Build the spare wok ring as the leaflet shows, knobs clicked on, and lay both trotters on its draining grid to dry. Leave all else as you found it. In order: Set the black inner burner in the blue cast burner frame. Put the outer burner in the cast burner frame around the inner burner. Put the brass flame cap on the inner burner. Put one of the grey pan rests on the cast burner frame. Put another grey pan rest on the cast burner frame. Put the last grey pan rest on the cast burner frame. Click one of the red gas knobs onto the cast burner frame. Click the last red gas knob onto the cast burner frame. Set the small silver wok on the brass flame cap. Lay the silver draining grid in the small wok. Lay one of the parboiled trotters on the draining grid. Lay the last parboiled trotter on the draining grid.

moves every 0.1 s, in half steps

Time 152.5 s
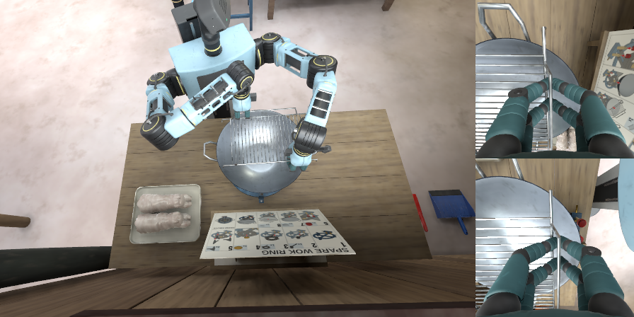C569 R492691370500600500494500600000t519501627i519508632m481508632r481502627e427653333 L538691318499600500505500400000t519499626i519493632m481493632r481499627e560656389

R490502502 L490506500
R482512500500502500500 L481514496
R477522497 L474524495500502498500
R477534497 L474534495
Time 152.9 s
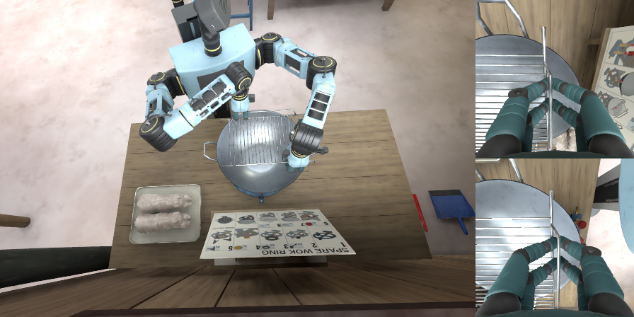C569 R490693370500600500495500600000t519501627i519508632m481508632r481502627e426654332 L536693317500600500505500400000t519499626i519493632m481493632r481499627e560657388

R479540498500502500500 L477540497
R488536501 L485536499
R492526502 L492526500
R497514503 L496514501
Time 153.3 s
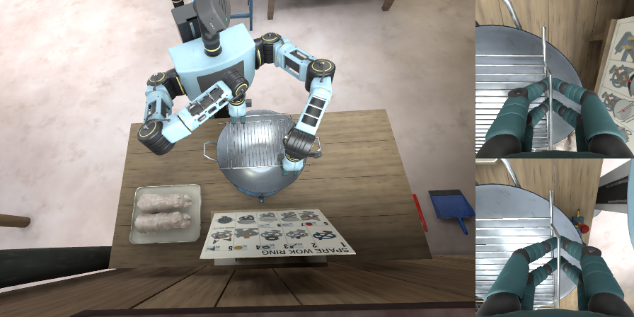C569 R487699369500600500496500600000t519501627i519508632m481508632r481502627e423657331 L533699316500600500504500400000t519499626i519493632m481493632r481499627e560660387

R498506502 L498506502
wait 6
R499498504
hold
hold
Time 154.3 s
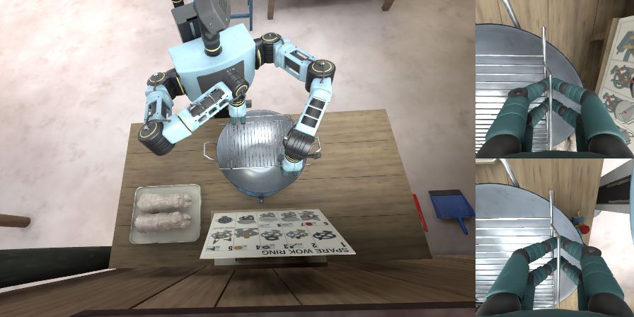C569 R487700370500600500496500600000t519501627i519508632m481508632r481502627e423658330 L533700316500600500504500400000t519499626i519493632m481493632r481499627e560660387

hold
R496508501 L496506501500502500500
R496518501 L494516499
R496526501500502500500 L493526497
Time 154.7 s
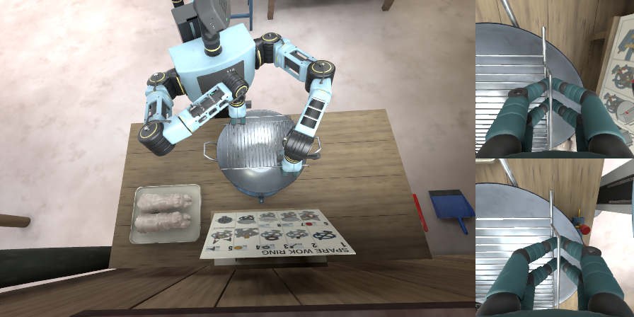C569 R487702369500600500496500600000t519501627i519508632m481508632r481502627e423658330 L533702316500600500504500400000t519499626i519493632m481493632r481499627e560661387

R496530501 L493528495500502500500
R496528501 L493528497
R496524501 L496524499
R498518500 L497518503
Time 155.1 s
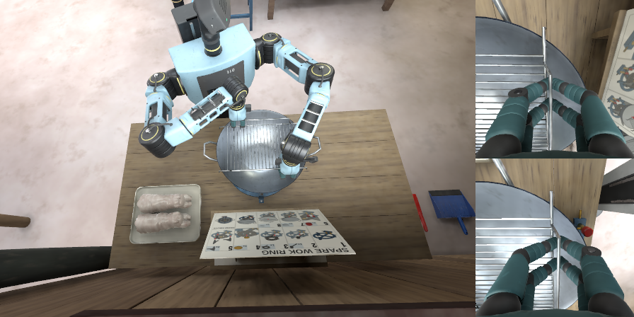C569 R487707369500600500497500600000t519501627i519508632m481508632r481502627e423661329 L532707315500600500503500400000t519499626i519493632m481493632r481499627e560663386

R498514502t500523483i500456458m500456459r500534468 L498514502t499477484i500543459m500543459r500466469
R498510502t500505498i500481489m500481490r500510495 Lt499496498i500518489m500518489r500490495
Rt500488503i500506499m500505499r500487503 Lt499513504i500494499m500494499r500513504
Rt500481504i500511499m500510499r500481504 Lt499518504i500489499m500489499r500519504
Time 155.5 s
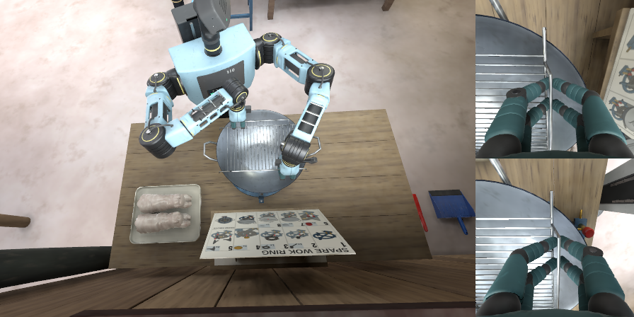C569 R487708369500600500497500600000t518495629i519510632m481511632r481496628e423662329 L532708315500600500503500400000t519506629i519490631m481490632r481504628e560664386

Ri500510499r500482503 Lt500516503
Lr500511502
hold
Rt500498500
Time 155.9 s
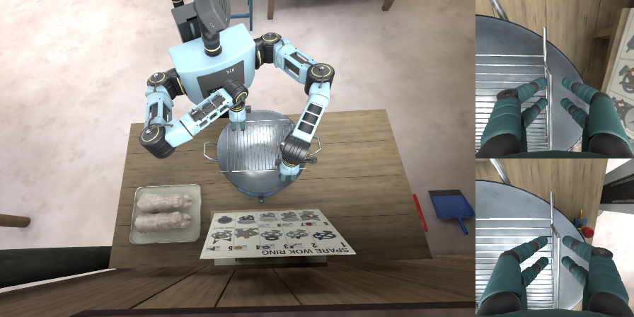C569 R487708369500600500497500600022t518481631i519519631m481519631r481482631e423662329 L532708315500600500503500400021t519518631i519481631m481481631r481518631e560664386

Lt500501500
Lr500501500
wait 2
R499494506 L500494508
R499486513 L499488513
R499470513e503480505 L499470513
R498454511t500494500i500506500m500506500r500493500 L498454509
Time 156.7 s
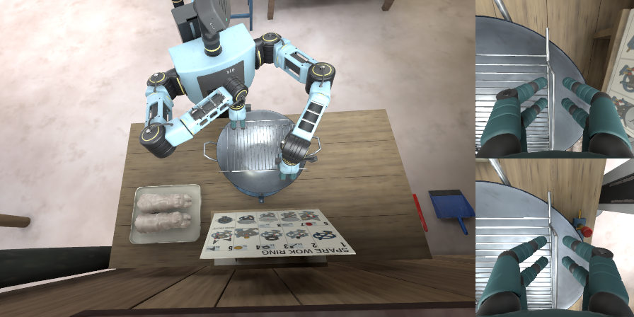C569 R487707370500600500497500600022t518481631i519519631m481519631r481481631e423661330 L532707316500600500503500400022t519519631i519481631m481481631r481519631e561663387

R499442504t500482500i500518500m500518500r500481500 L497442505
R498440502t500471500i500529500m500529500r500471500 L497440503
R498450500t500472500i500529500m500530500r500471500 L498450502
R500464502 L498464502
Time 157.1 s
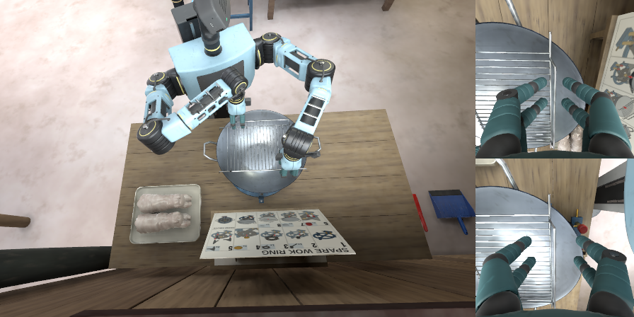C569 R487697371500600500497500600074t518454632i519544632m481544632r481456631e423656331 L532698317500600500503500400022t519519631i519481631m481481631r481519631e559659387

R498480502i500511499 L498478502
Rm500504499r500495500
Rt500499500
hold
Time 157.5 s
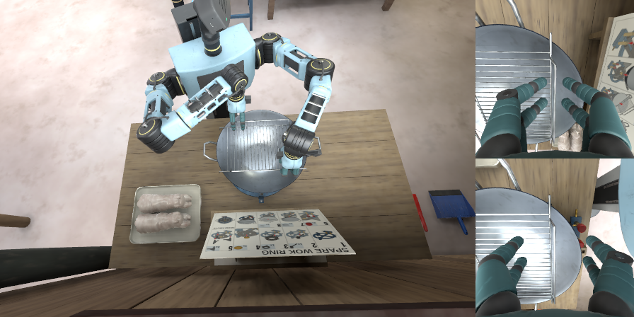C569 R487695371500600500497500600092t518446631i519554631m481554631r481445631e424655331 L532695317500600500503500400022t519519631i519481631m481481631r481519631e559658387

hold
B499498499
B498492496
B497488494
R492500500500502498500 B498491496
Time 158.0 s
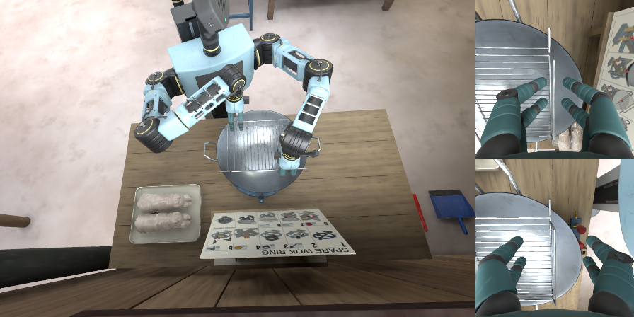C569 R484695370499600500498500600093t518446631i519554631m481554631r481445631e420655331 L529695316500600500502500400022t519519631i519481631m481481631r481519631e555658385

hold
R505500503
hold
hold
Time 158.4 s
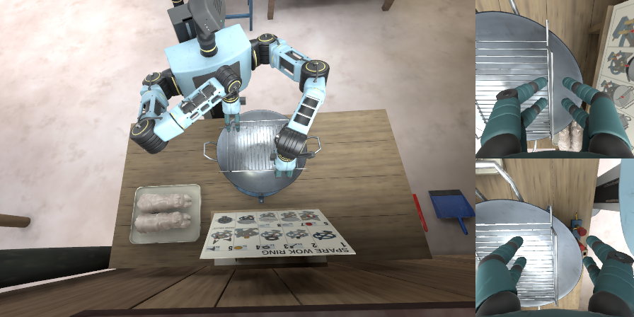C569 R483695370500600500499500600093t518446631i519554631m481554631r481445631e419655331 L527695315500600500502500400022t519519631i519481631m481481631r481519631e554658385

hold
hold
R487500495500504500500 L505498511
R478500484500512500500 L520500524
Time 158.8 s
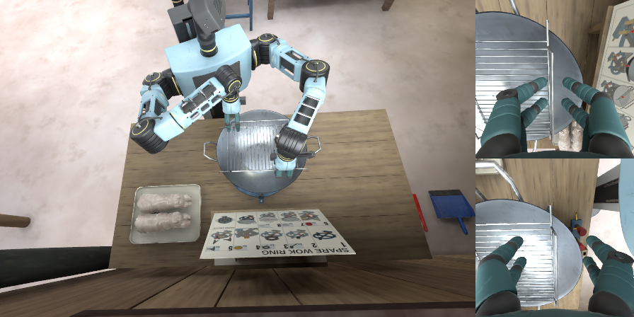C569 R482695370500600500499500600093t518446631i519554631m481554631r481445631e418655331 L527695316500600500502500400022t519519631i519481631m481481631r481519631e555658385

R456502467500524500500 L540500551
R431502448500540500500 L560502575
R404504427500558500500 L580502601
R384504411500576500500e348524509 L597504622
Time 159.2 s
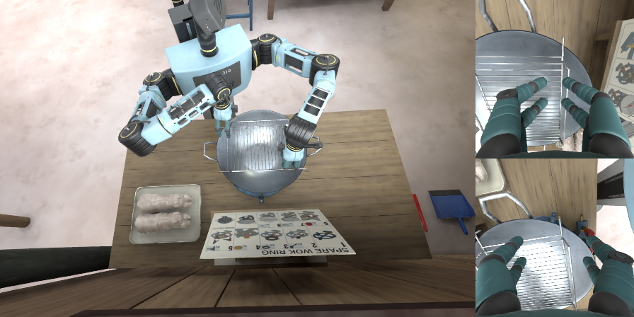C569 R473696362501600500518500598093t518446631i519554631m481554631r481445631e406658330 L536695325500600499502499400022t519519631i519481631m481481631r481519631e566659394

R372506404500590502500e338524526 L606508634
R370508402500598502500 L611510639
R372510404500602502500 L613514641
R377512407500602502500 L611518639
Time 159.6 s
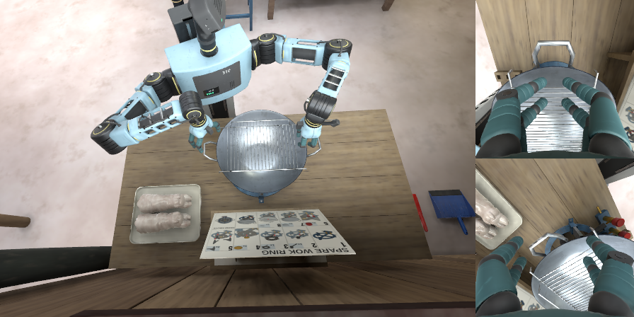C569 R453697346502600501565499576093t518446631i519554631m481554631r481445631e379662335 L553697347500600498502498400022t519519631i519481631m481481631r481519631e581663416

R381514410498604502500 L605524632
R384516413499604504500 L594528620
R387518415499604504500 L578532600
R389520414500604502500 L560534577
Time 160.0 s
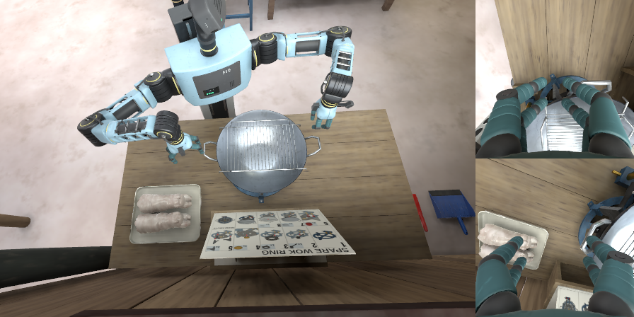C569 R435699331501600500596499529093t518446631i519554631m481554631r481445631e362668345 L569701367500600499502499400022t519519631i519481631m481481631r481519631e586669438

R389524414500604502500 L540532551
R389528414498604502500 L523528530
R389534414498604502500 L512518516
R389542414498604502500
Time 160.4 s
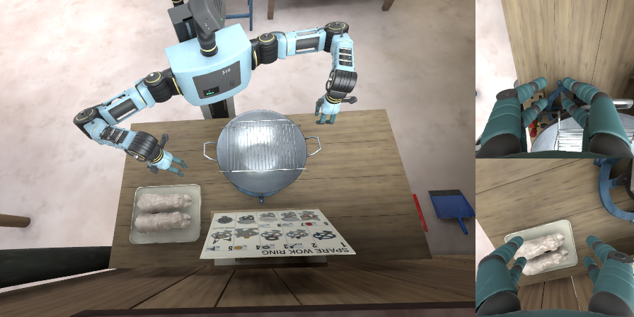C569 R417703317501600501596499472093t518446631i519554631m481554631r481445631e354672354 L575706373500600499502499400022t519519631i519481631m481481631r481519631e586672446

R389554416498604502500
R390568418498604502500
R397588423498602502500
R409608430498598502500
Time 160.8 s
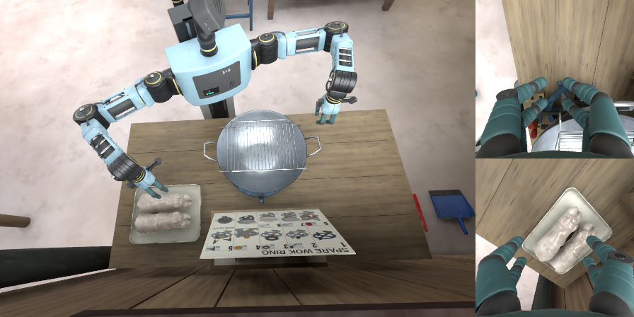C569 R400714303501600501565500424093t518446631i519554631m481554631r481445631e350675359 L575706373500600500502500400022t519519631i519481631m481481631r481519631e586672446

R429622446498588502500
R451624464498574502500
R469612480498556502500
R484594491498542500500
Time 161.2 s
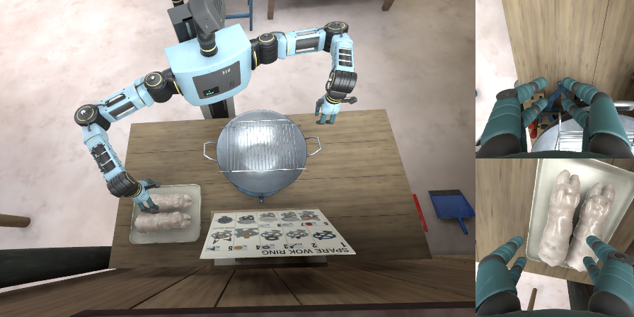C569 R391733296501600501526501403093t518446631i519555631m481554631r481445631e349677360 L575706373500600500502500400022t519519631i519481631m481481631r481519631e586672446

R493570497
R498546500498512500500
R498526502
R498512502498502500500
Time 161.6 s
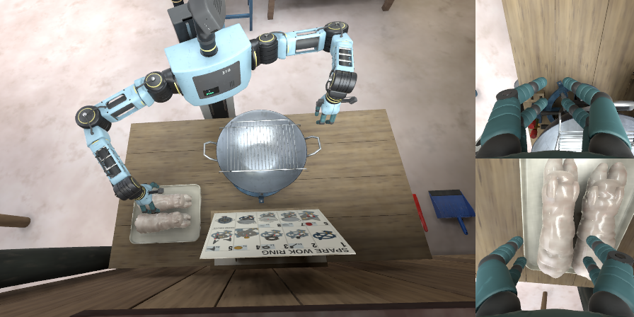C569 R390743295500600500515500401093t518446631i519555631m481554631r481445631e349679360 L575706373500600500502500400022t519519631i519481631m481481631r481519631e586672446

hold
hold
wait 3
R502498500
hold
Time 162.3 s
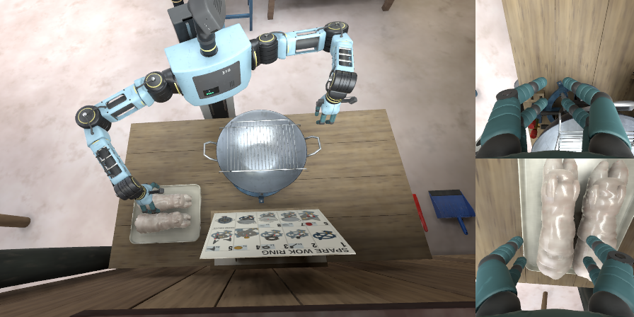C569 R390743295500600500515500401093t518446631i519555631m481554631r481445631e349679360 L575706373500600500502500400022t519519631i519481631m481481631r481519631e586672446

hold
R500498502
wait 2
R505508503500506500500
R511518504500514500500
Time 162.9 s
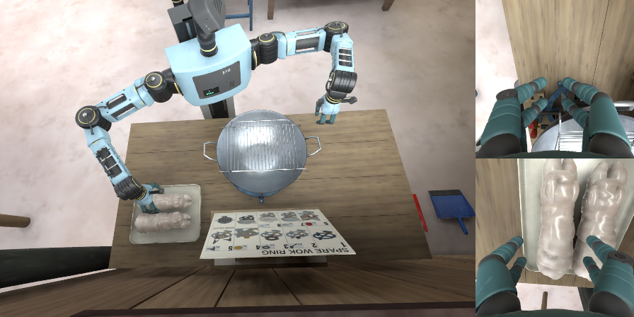C569 R390743295500600500514500401093t518446631i519555631m481554631r481445631e349679360 L575706373500600500502500400022t519519631i519481631m481481631r481519631e586672446

R513532503500516500500
R511540504500514500500
R507546503
R503546503
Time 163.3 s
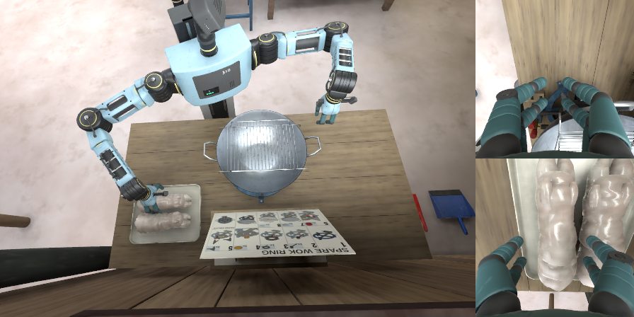C569 R392749295500600500507500400093t518446631i519555631m481554631r481445631e350680358 L575706373500600500502500400022t519519631i519481631m481481631r481519631e586672446

R500546502
R498546502
R498548500
R500546500t500505500i500495500m500494500r500506500
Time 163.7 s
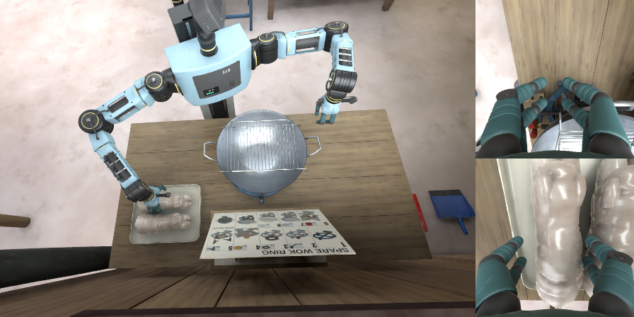C569 R392757296500600500506500400091t518446631i519553631m481553631r481445631e351681357 L575706373500600500502500400022t519519631i519481631m481481631r481519631e586672446

R500538500t500511500i500489500m500499500r500512500
R498528502t500511500i500488500m500499500
Rt500511500i500501500m500501500r500511500
R499506504t500511500r500511500
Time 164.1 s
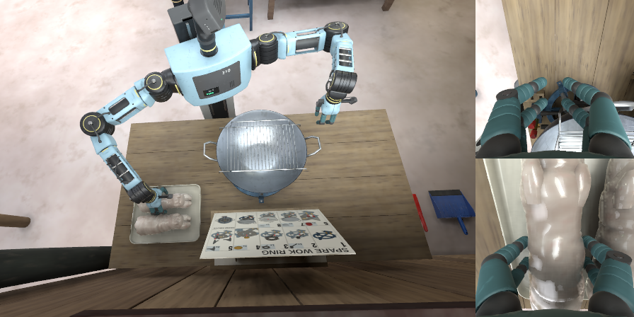C569 R392762295500600500506500400073t518458631i519547631m481551631r481456631e352682356 L575706373500600500502500400022t519519631i519481631m481481631r481519631e586672446

Rt500511500r500511500
Rt500500499i500496500m500496501r500501500
R500500500t500502499i500485500m500485501r500507499
Rt500507499i500477500m500476501r500515498
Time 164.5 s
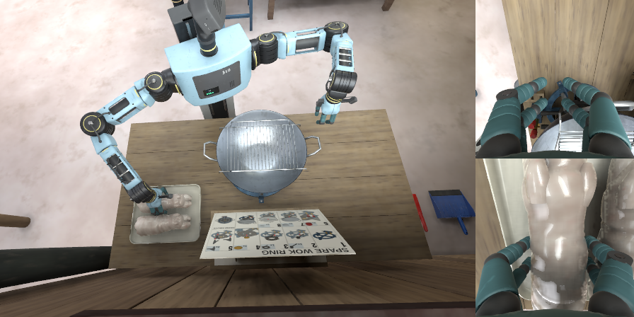C569 R392762296500600500506500400070t518462631i519549631m481552631r481460631e352682356 L575706373500600500502500400022t519519631i519481631m481481631r481519631e586672446

Rt500512499i500476499m500475500r500521497
Ri500479499m500479500
Ri500481499r500521497
hold
Ri500481499
hold
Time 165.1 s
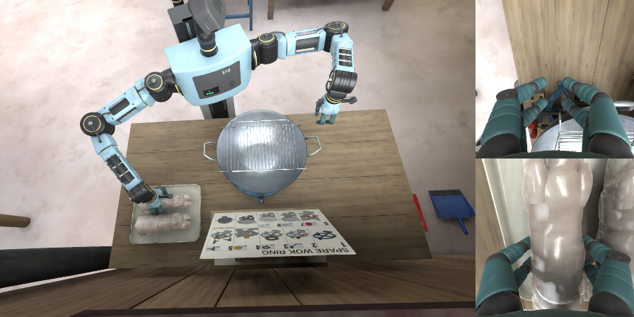C569 R392762295500600500506500400064t518465631i519545631m481548631r481462631e352682356 L575706373500600500502500400022t519519631i519481631m481481631r481519631e586672446

R500494502
R500486502
R500468502
R503444503
R508414507
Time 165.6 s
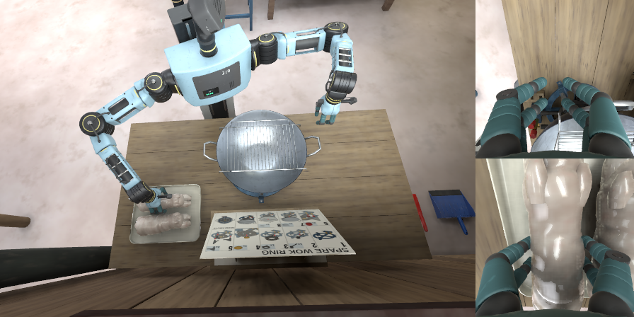C569 R392759295501600500506500400063t518465631i519544631m481547631r481462631e351681357 L575706373500600500502500400022t519519631i519481631m481481631r481519631e586672446

R517388513500502500500
R531364520 L501500504
R549354528
R564352537
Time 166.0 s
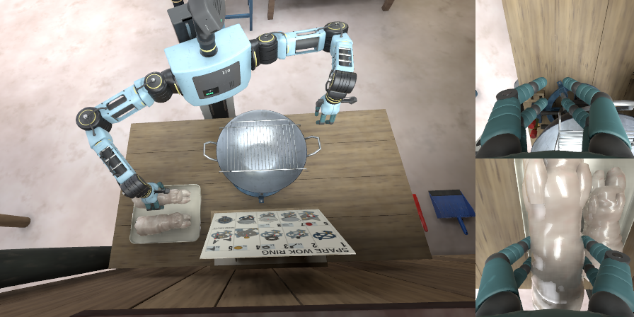C569 R396741298501600500505500400063t518465631i519544631m481547631r481462631e350679359 L575706373500600500502500400022t519519631i519481631m481481631r481519631e586672446

R580360546
R592370553
R601380559500502500500e530482460
R610388563e542476448
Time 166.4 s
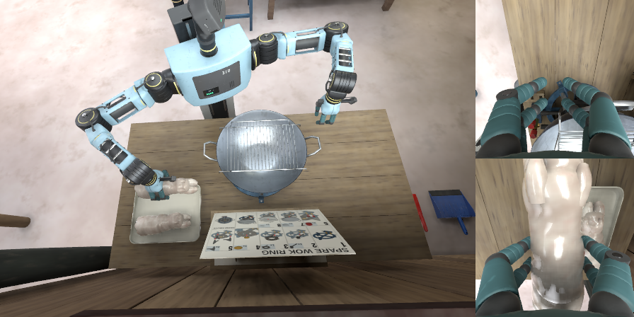C569 R410720305501600500505500400063t518465631i519544631m481547631r481462631e352676355 L575706373500600500502500400022t519519631i519481631m481481631r481519631e586672446

R615396567e550474440
R620406570e563472433
R622414571e575468430
R627420572e587462429
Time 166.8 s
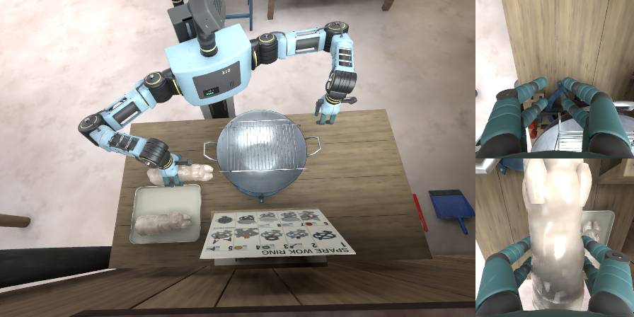C569 R429705316500600500504500400063t518465631i519544631m481547631r481462631e361672345 L575706373500600500502500400022t519519631i519481631m481481631r481519631e586672446

R630426576e599460431
R634430577e607444439
R634436579500502500500e614436450
R636442578e623426462
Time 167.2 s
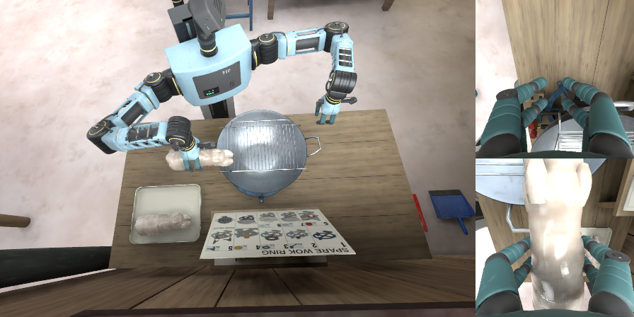C569 R450694327500600500504500400063t518465631i519544631m481547631r481462631e378664335 L575706373500600500502500400022t519519631i519481631m481481631r481519631e586672446

R637448580e624422476
R639454580e630426487
R639460582e637436498
R639468582e641450506
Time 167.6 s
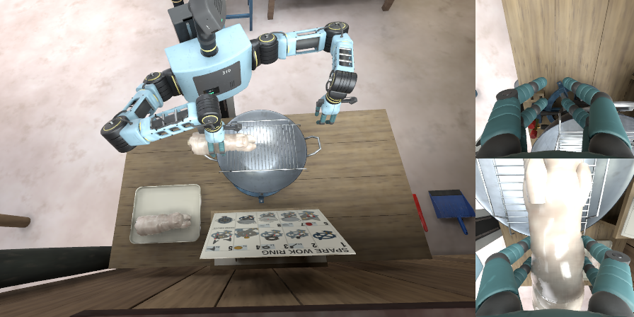C569 R472687339499600500503500400063t518465631i519544631m481547631r481462631e399652332 L575707373500600500502500400022t519519631i519481631m481481631r481519631e586672446

R637476580e641460516
R630486576e632472524
R616498568e617482527
R593516557e594496524
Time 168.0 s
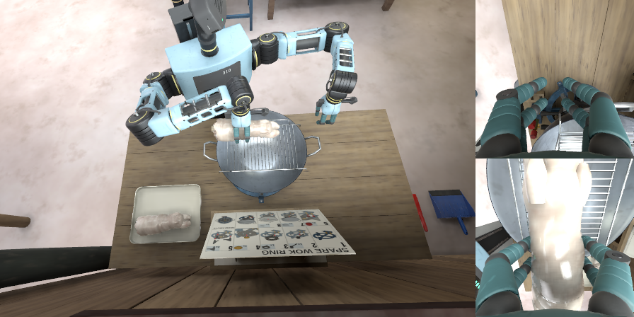C569 R493685351499600500503500400063t518465631i519544631m481547631r481462631e421647335 L575707373500600500502500400022t519519631i519481631m481481631r481519631e586672446

R569532542499502496500e567506516
R543540527e543514507
R522538516e523514501
R508526508e510510498
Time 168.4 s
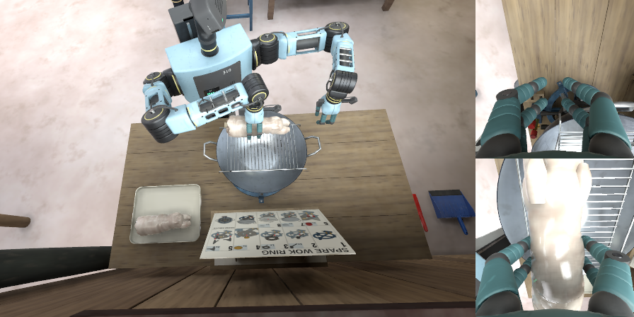C569 R503691357500600499502499400063t518465631i519544631m481547631r481462631e430648337 L575707373500600500502500400022t519519631i519481631m481481631r481519631e586672446

Re504506499
hold
hold
hold
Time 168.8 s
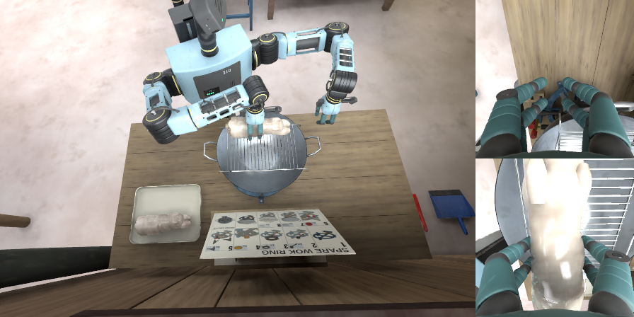C569 R503694357500600499502499400063t518465631i519544631m481547631r481462631e430649337 L575707373500600500502500400022t519519631i519481631m481481631r481519631e586672446

hold
hold
R496494501
R494494501
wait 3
R495504503
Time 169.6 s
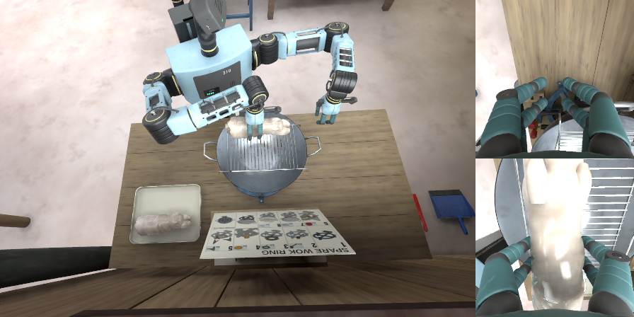C569 R503694357500600500502500400063t518465631i519544631m481547631r481462631e430649336 L575707373500600500502500400022t519519631i519481631m481481631r481519631e586672446

R497516503
R497526503
R496530501
R496526501500500500500
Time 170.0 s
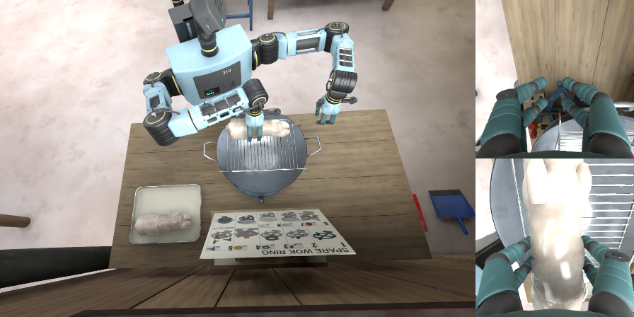C569 R503698357500600500502500400063t518465631i519544631m481547631r481462631e430651336 L575707373500600500502500400022t519519631i519481631m481481631r481519631e586672446

R496520501
R497514503
R497514503t500507499i500486500m500487500r500514499
Rt500502500i500495500m500496500r500505500
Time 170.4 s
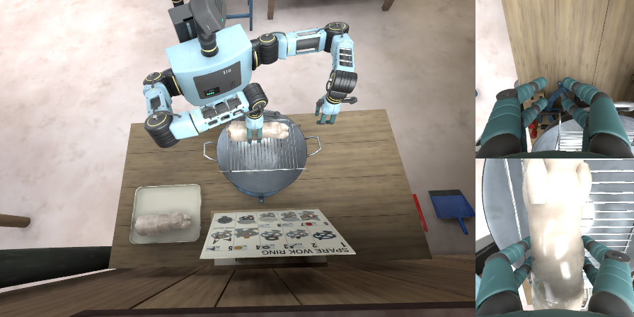C569 R503702357500600500502500400064t518465631i519544631m481547631r481462631e430653335 L575707373500600500502500400022t519519631i519481631m481481631r481519631e586672446

R496502501t500499500i500501500m500501500r500499500
Rt500497500i500503500m500503500r500497500
Rt500496500i500505500m500505500r500496500
Rt500486500i500509500m500509500r500489500
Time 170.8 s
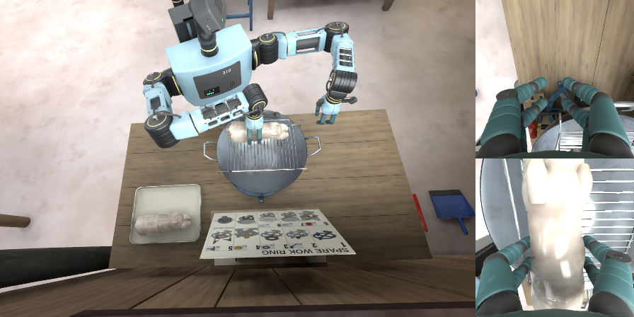C569 R503702357500600500502500400071t518461631i519548631m481551631r481458631e429653335 L575707373500600500502500400022t519519631i519481631m481481631r481519631e586672446

Rt500488500i500509500m500509500
Rt500493500i500503500m500504500r500494500
Ri500497500m500497500
Ri500495500m500492500
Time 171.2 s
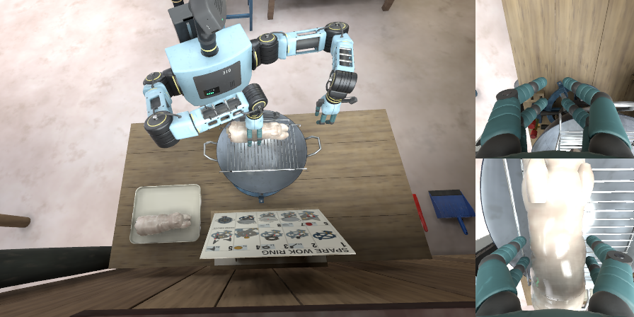C569 R503702357500600500502500400087t518450631i519554631m481557631r481450631e430653335 L575707373500600500502500400022t519519631i519481631m481481631r481519631e586672446

Rm500492500
hold
hold
Rm500497500
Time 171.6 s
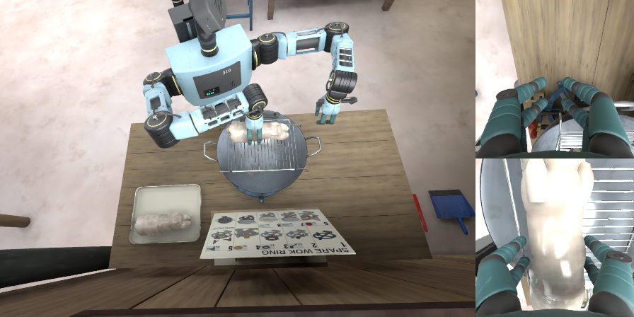C569 R503702357500600500502500400084t518450631i519551631m481551631r481450631e430653335 L575707373500600500502500400022t519519631i519481631m481481631r481519631e586672446

hold
R498496500m500497500
R497488497
R497472495m500497500
